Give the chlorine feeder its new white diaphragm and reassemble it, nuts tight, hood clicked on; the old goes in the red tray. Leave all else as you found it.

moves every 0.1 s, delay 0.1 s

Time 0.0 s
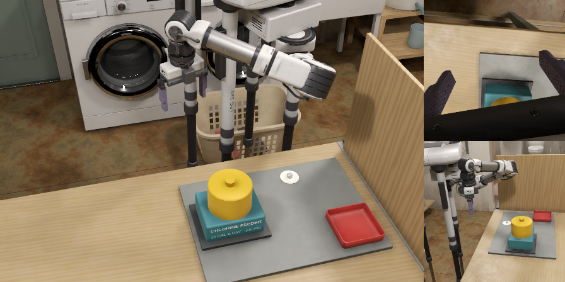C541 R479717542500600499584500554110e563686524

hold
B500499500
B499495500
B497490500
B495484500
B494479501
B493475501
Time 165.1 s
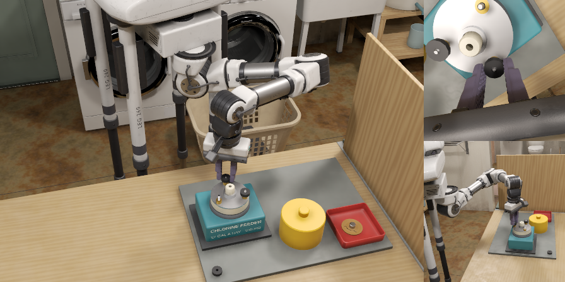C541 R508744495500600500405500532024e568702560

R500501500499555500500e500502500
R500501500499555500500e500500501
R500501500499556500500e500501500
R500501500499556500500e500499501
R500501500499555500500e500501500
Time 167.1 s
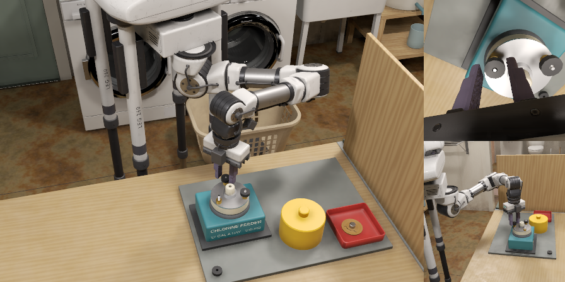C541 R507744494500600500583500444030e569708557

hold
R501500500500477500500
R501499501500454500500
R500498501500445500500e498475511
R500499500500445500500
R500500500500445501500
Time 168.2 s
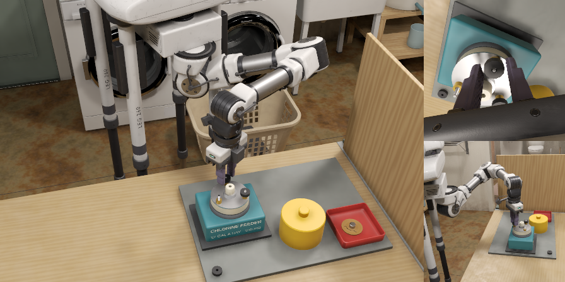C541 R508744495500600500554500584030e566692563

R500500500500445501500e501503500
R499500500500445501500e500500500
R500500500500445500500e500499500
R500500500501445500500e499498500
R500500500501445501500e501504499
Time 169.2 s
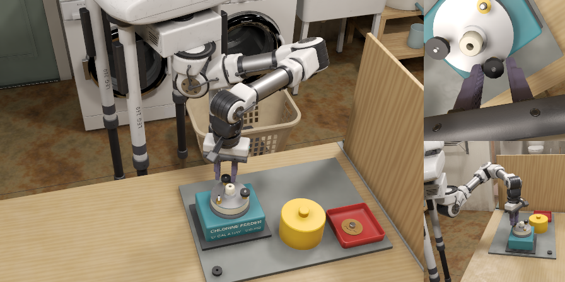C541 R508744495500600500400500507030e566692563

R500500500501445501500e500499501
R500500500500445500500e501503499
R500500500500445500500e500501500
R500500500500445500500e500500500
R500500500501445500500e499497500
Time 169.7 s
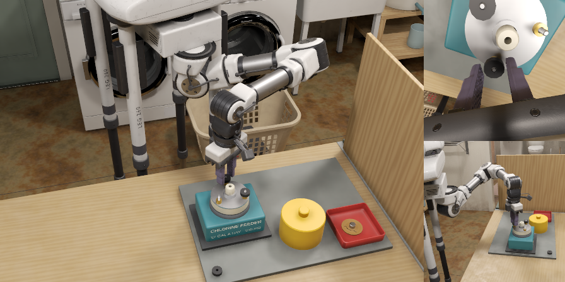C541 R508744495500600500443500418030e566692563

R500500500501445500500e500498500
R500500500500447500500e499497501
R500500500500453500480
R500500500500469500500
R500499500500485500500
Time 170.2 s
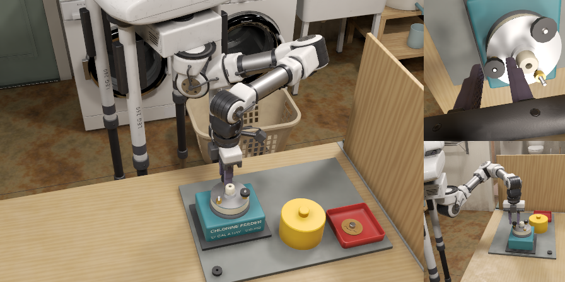C541 R508744495500600500537500407030e565689564

R500500500
R500500500500499501500
hold
hold
hold
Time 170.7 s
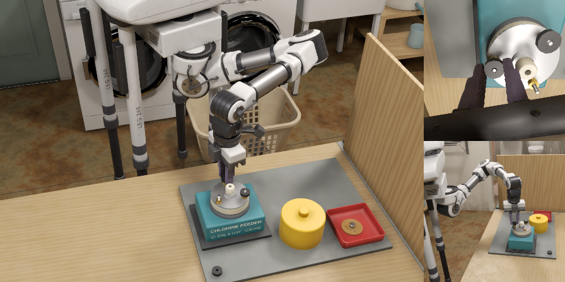C541 R508744495500600499549499413023e565687565

hold
R500500500500523500500e505514495
R500500500500546500500
R500500500500555500500
R500500500500555500500e505525490
R500500500500555500500
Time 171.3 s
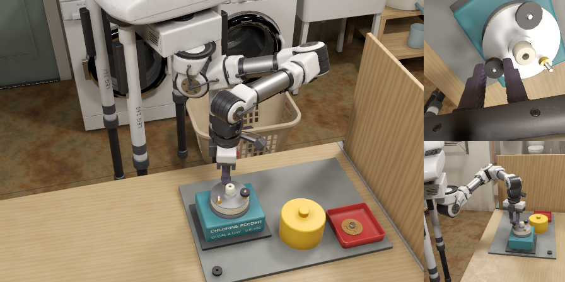C541 R508744495500600500486500401023e567695562

R500500500499555500500e502513495
R500500500499555500500e501506498
R500500500499555500500e501507498
R500500500499555500500e500501500
R500500500499556500500e500500501
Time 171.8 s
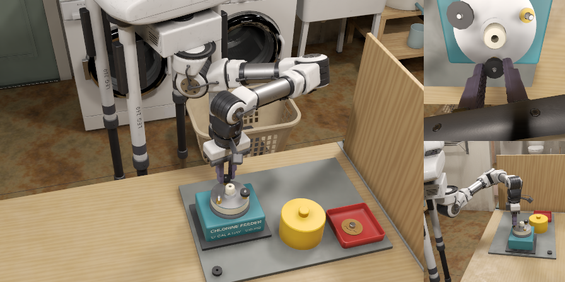C541 R508744495500600500408501461023e568702559

R500500500499556500500e500498502
R500500500499555500500e501501501
R500500500499555500500e500499501
R500500500499555500500e500500501
R500500500499555500500e500498502
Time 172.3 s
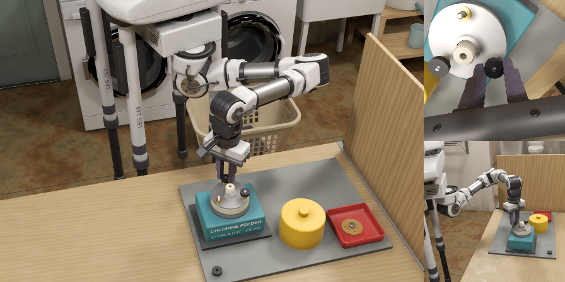C541 R508744495501600500420500559023e568702559

R500500500499556500500e500501500
R500500500500556500500e500498501
R500500500500555500500
R500500500499555500500e500501500
R500500500499555500500e500501500
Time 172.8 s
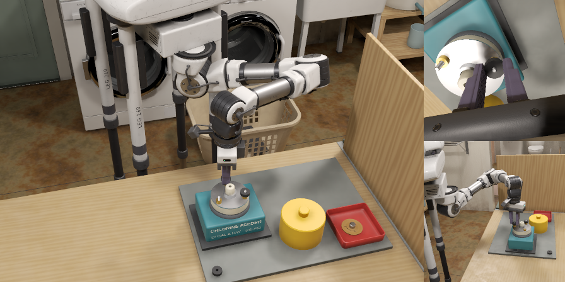C541 R508744495500600500521500598023e568702559

R500500500499555500500e500498502
R500500500499556500500e500501500
R500500500499556500500e500497502
R500500500499555500500e500501500
R500500500499555500500e500498502
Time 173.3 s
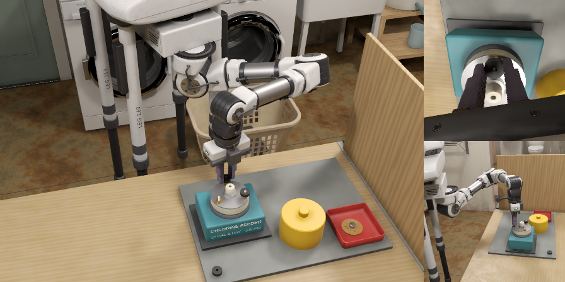C541 R508744495500600500591499541023e568702559

R500500500499555500500e501504500
R500500500499555500500
R500500500499552500510
R500500500499533500507
hold
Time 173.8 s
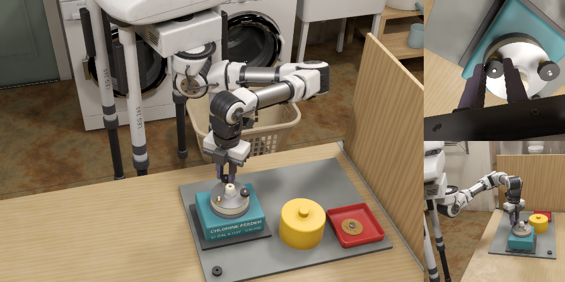C541 R508744495501600500585500448023e569707557

hold
hold
hold
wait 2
R500500500500477500500e499489504
R500500500501454501500
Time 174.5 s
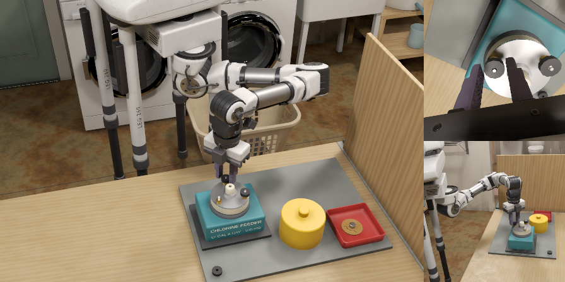C541 R508744495501600499583499445030e569708557

R500500500501446501500
R500500500500445500500e496476509
R499500500500445500500
R500500500500445500500
R500500500500445501500e497486506
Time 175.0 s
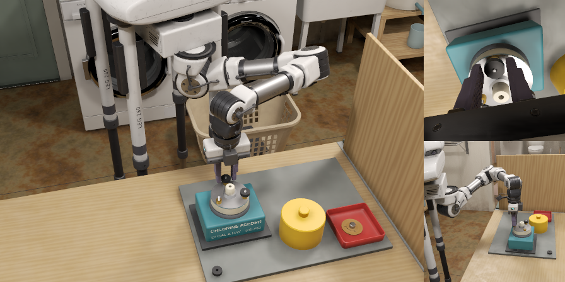C541 R508744495501600500589500545030e567694562

R500499500500445501500e498492503
R500500500501445501500e500498501
R500500500501444500500e499498500
R500500500500444500500e501504499
R500500500500445500500e500499501
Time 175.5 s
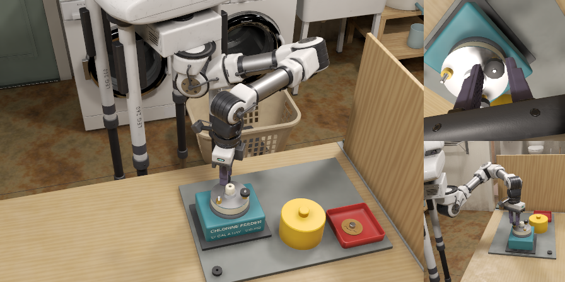C541 R508744495500600500516500599030e566692563

R500500500500445500500e500501499
R500500500500445500500
R500500500500445501500e500500501
R500500500500445501500e501503500
R500500500500445500500e501504499
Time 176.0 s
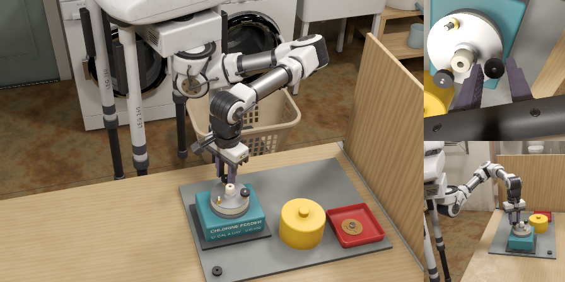C541 R508744495500600500423501564030e566691563

R500500500501445500500e499497501
R500500500501445501500e500499500
R500500500500444500500e501503499
R500500500500444500500e500501500
R500500500500445500500e500499501
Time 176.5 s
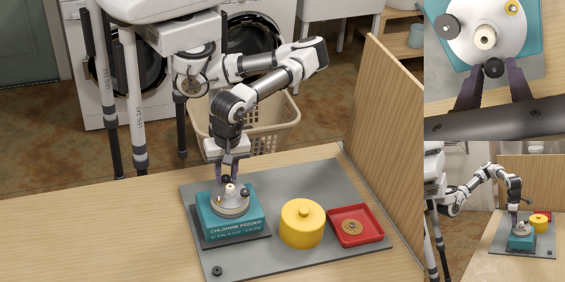C541 R508744495500600500406500466030e566692563

R500500500500445500500e499496501
R500500500501445500500e501503498
R500500500501445501500e500499501
R500500500500445501500e500501500
R500500500500447500500e499497501
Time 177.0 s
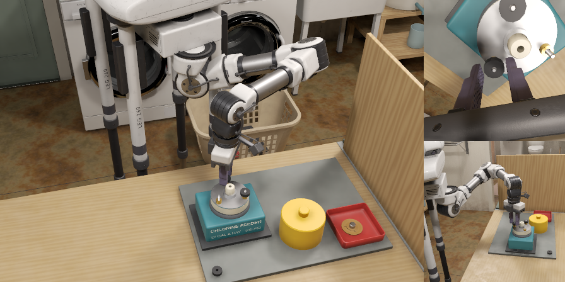C541 R508744494500600500481500402030e566691563

R500500500501453500480
R500500500501469500500
R500499500500485500500
R500500500
R500500500500499500500
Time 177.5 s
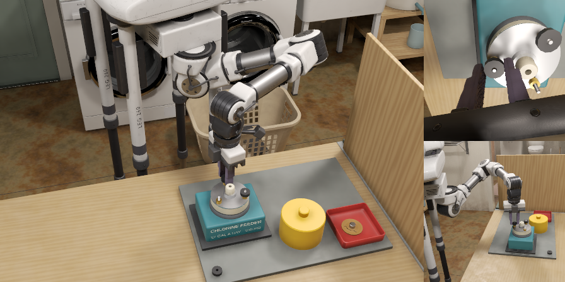C541 R508744495500600500548500412025e565687565

hold
hold
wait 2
R500500500500523500500
R500500500500546500500e508523492
R500500500499555500500
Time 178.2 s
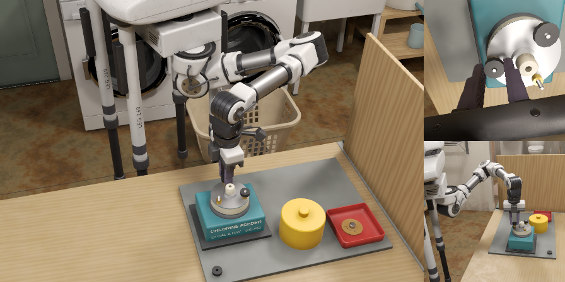C541 R508744495500600500528500404024e565689564

R500500500499555500500
R500500500499555500500e505526491
R500500500499555500500e504522493
R500500500499555500500e501506499
R500500500499555500500
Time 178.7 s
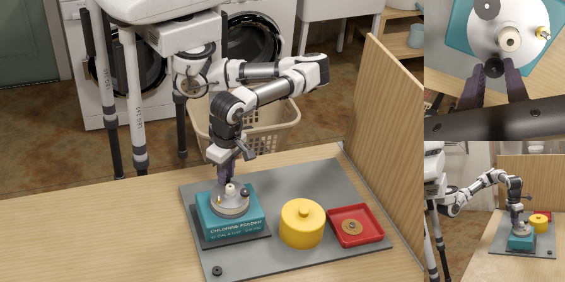C541 R508744495500600501431501427024e568702559

R500500500499555500500e501501501
R500500500499556500500e501502501
R500500500499556501500e500497503
R500500500500555501500
R500500500500555500500e500498501
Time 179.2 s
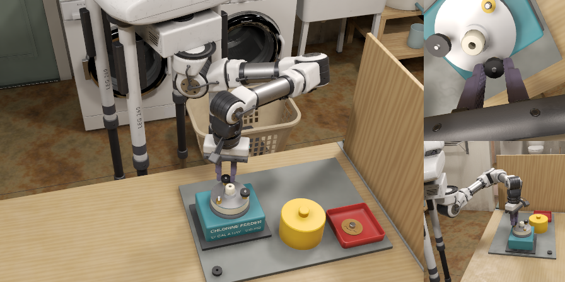C541 R508744495501600500403501522024e568702559

R500500500500555500500e500500500
R499500500500555500500e500496502
R499500500499556500500e500501500
R499500500499556500500e500501500
R500500500500555500500e501503500
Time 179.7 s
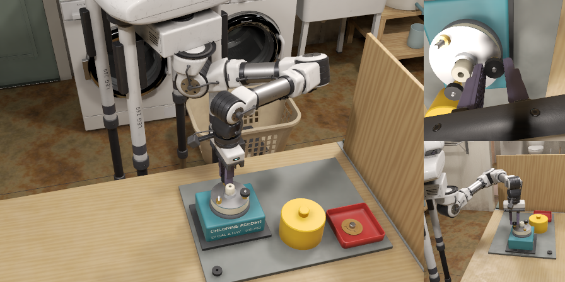C541 R508744495500600500470500595024e568702559

R499500500500555500500e500499500
R499500500499556500500e500500500
R499500500499556500500e500498501
R499500500499555500500e500500501
R499500500499555500500e500498502
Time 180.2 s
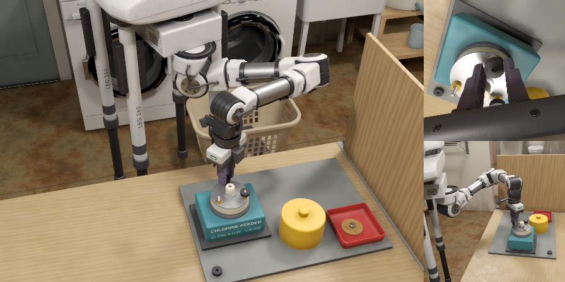C541 R508744494501600500567499575024e568702559

R499500500499555500500e501501501
R499500500499555500500e502507499
R500500500500556500500e501503500
R500500500500556500500e501505499
R500500501500551500510
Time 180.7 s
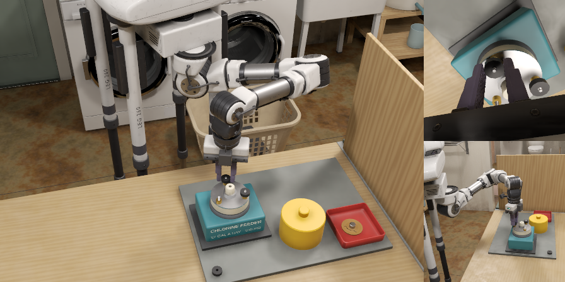C541 R508744494501600500598499480024e568703559

R500500500500532500505
R500500500500512500500
hold
hold
hold
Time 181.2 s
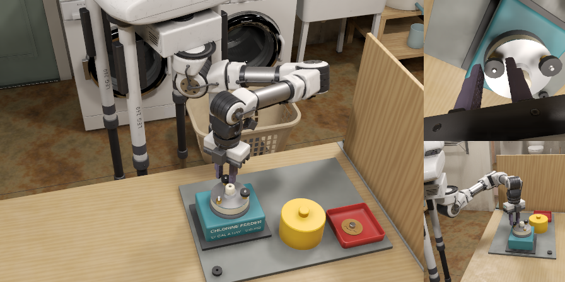C541 R508744494500600500583500444029e569707558

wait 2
R500500500500477500500
R500500500500454500500
R500500501500446500500
R500500501500445501500e496476510
R500500500500445501500
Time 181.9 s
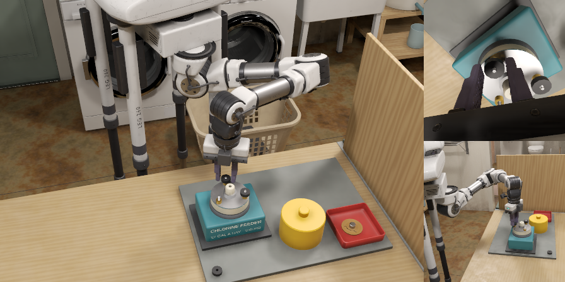C541 R508744495501600500600499495029e568701560

R500500500501445500500
R500500500501445500500e497490503
R500500500500445501500e498495503
R500500500500446501500e501501501
R500499500500446500500e501501500
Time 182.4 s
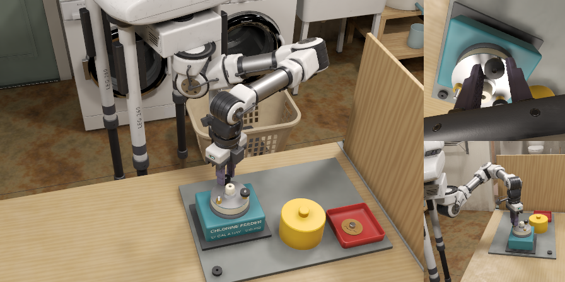C541 R508744495500600500555500583029e566692563

R500500499500445500500e501503499
R500500500500445500500e499498501
R500500500500445501500e500500501
R500500500501445501500e500498501
R500500500501448500500e500501498
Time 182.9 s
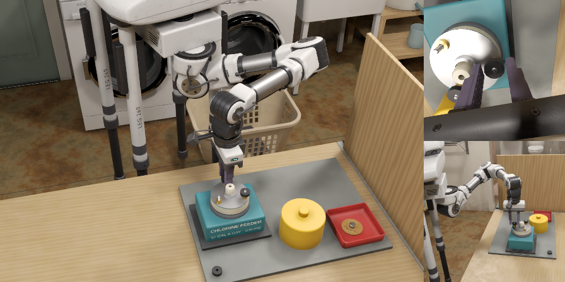C541 R508744495500600499457501590029e566692563

R500500500500454500480
R500500500500469500500e500498502
R500500500500485500500e501503499
R500500500500495500500
R500500500
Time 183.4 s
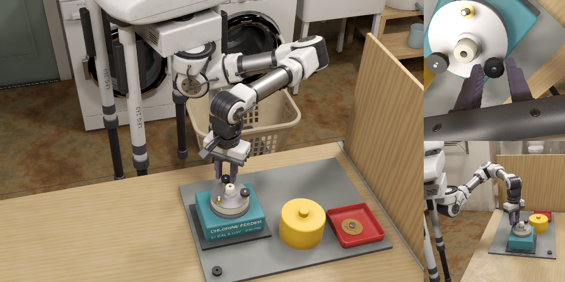C541 R508744495500600500410500543027e566692563

hold
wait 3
R500500500500523500500
R500500500500546500500
R500500500500554500500
R500500500499555500500
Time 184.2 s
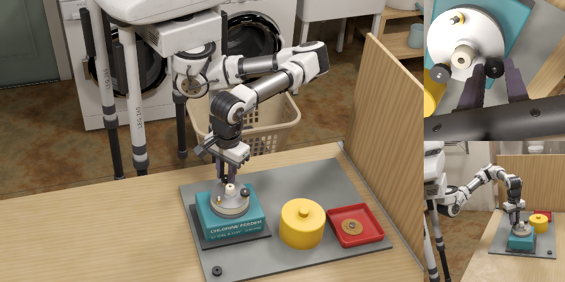C541 R508744495500600500428500569025e567696562

R500500500499555500500e502514495
R500500500499554500500e501505499
R500500500499548500500
R500500500499542500500e500499501
R500500500499540500500e500497502
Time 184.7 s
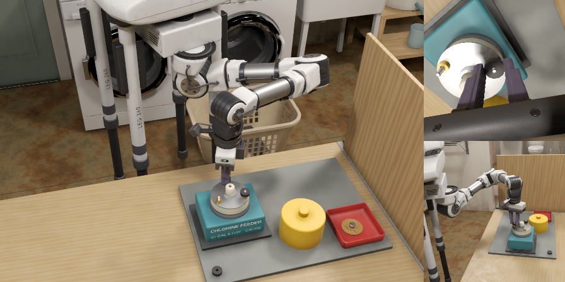C541 R508744495500600500518500598025e569703559

R500500500499540500500e501502501
R500500500499539500500e500497502
R500500500499539500500
R500500500499540500500e501502501
R500500500499539500500e500495504
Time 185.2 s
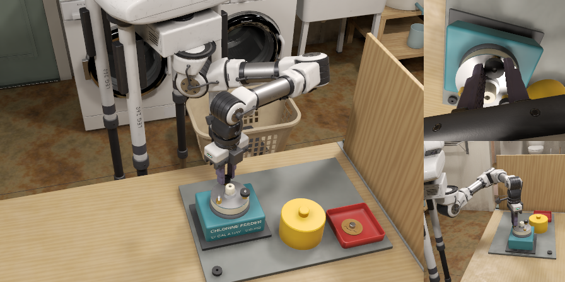C541 R508744495501600500583499555025e568702559

R499500500499530500500
R499500501500519500500
R500500500500514500500
R500500500500513500500
R500500500500513500500
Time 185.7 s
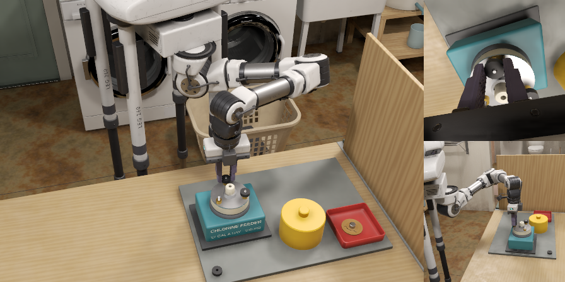C541 R508744495501600500599499515023e569703559

R500500500500516500500e500501500
R500500500500525500500e499492503
R500500500500495500500e500501499
hold
hold
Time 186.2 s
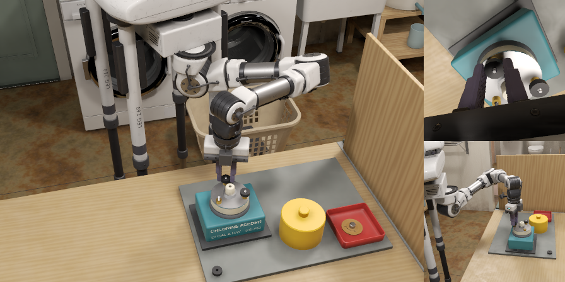C541 R508744495501600500600499499023e569703559

hold
hold
R500500500500498500510
R500500500500499500508
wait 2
R500500500500499500500
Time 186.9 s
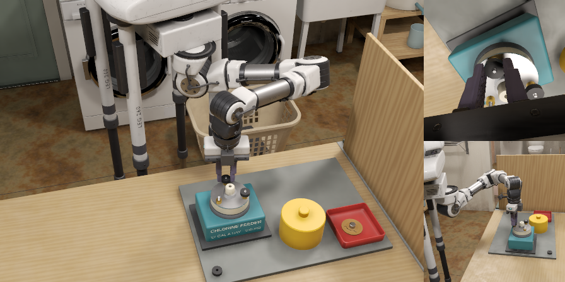C541 R508744495501600500600499506030e569704559

hold
hold
hold
R500490500500488500500
R500482499500476500503
R500483495500468500500
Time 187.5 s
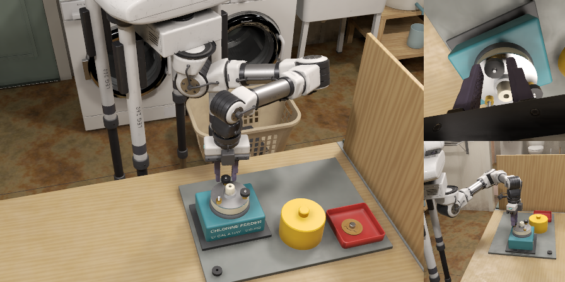C541 R508743495501600500599499513031e568702559

R499488487500463501500
R497493473500461501500
R496497461501461500500
R495500453501461500500
R495503450500460500500e481499463
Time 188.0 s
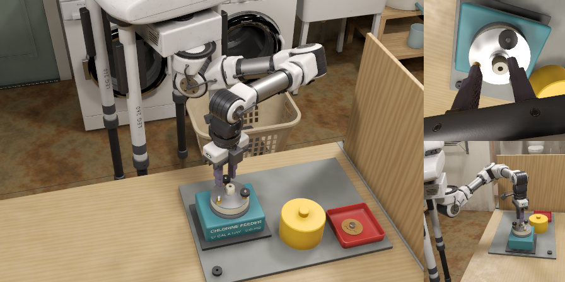C541 R507737484500600500569499573034e563691553

R495508449499460500500e481507461
R495513450500461500500
R495519452500461500500
R496526455499461499500
R497534462499461499500
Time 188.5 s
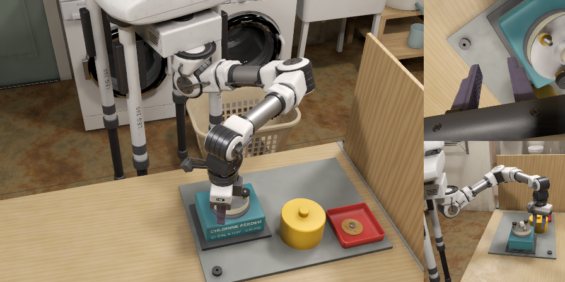C541 R504742457500600501501499600034e551692533

R497541470500461500500
R497544481500460500500
R498544490499460500500
R499536497499461500500
R500524500500464500500
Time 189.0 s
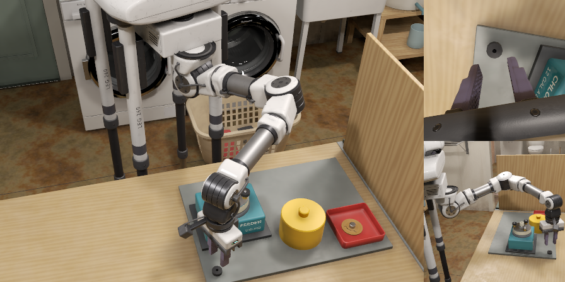C541 R503762443500600501433499574034e545699522

R500512500500477500500
hold
hold
hold
R498504501
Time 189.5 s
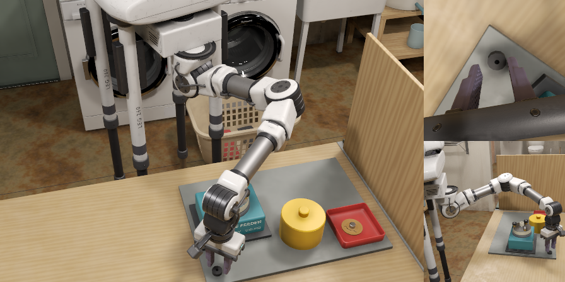C541 R503769443500600500411500546034e545700522

R496508501
R497511501
R499510500
R500506500
hold
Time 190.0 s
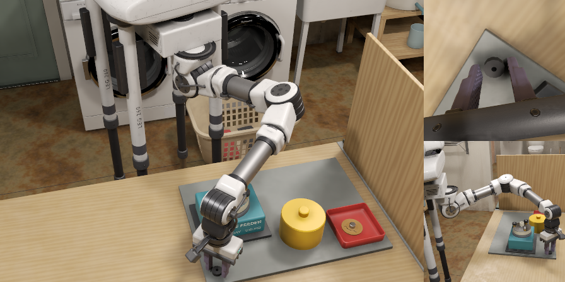C541 R502773443500600500412500547034e545702521

hold
R500500500500500500476
hold
hold
hold
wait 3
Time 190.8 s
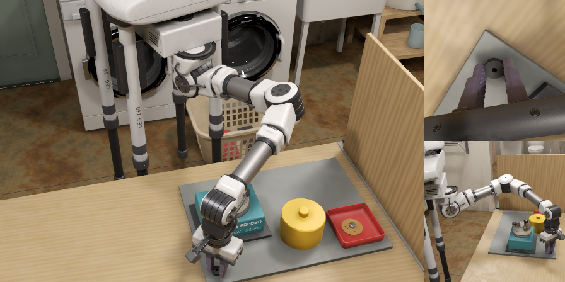C541 R502773443500600500412500547023e545702521

hold
R501491500500485500500
R501480501500469500500
R501469504500459499500
R500463508501453499500e501480510
R500460514501450500500e507488512
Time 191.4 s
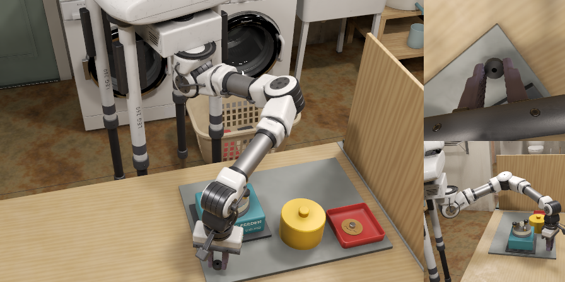C541 R503766444500600500400500509023e544697523

R501461519500450500500e512496514
R502463525500450500500e514495518
R502467530501449500500e515495520
R501471534501449500500e516496522
R501476537501450500500e515493525
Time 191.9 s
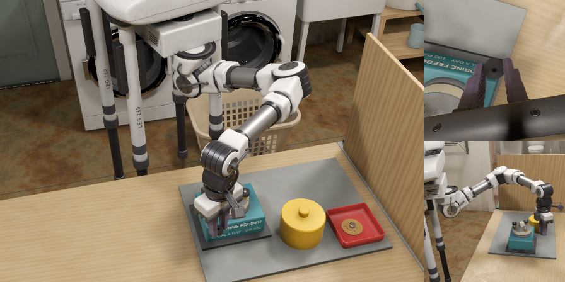C541 R503745455500600499434499425023e551692532

R502481539501450500500e516498525
R502486538501449500500e514494527
R502492531501449501500e508485526
R500497522501453501500e502481522
R500505512501469501500
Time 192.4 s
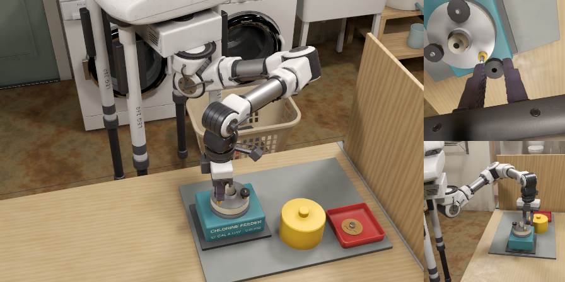C541 R503736475500600499522499403023e558687546

R500511505501485500500
R500509501
hold
hold
hold
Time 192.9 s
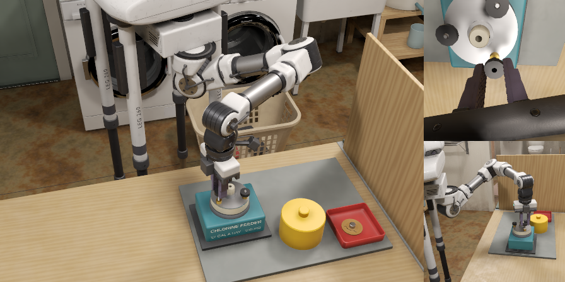C541 R503739478500600500550500414023e558685550

hold
R500501499
R500503499
R500504500
R500504500
R500504500
R500505500
